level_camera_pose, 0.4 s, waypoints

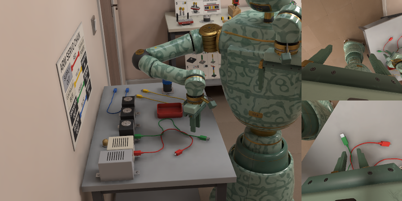R 136 763 1189, 1 100 0, -54 0 -84, 30. L 369 481 935, 0 100 0, -84 0 54, 110. Base. Camera 829, -3 47 88, 100 6 0
R534691547501600500446500416030 L592620484500600500416500554110 B500500500

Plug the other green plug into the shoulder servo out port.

R542695547501600500463500407030
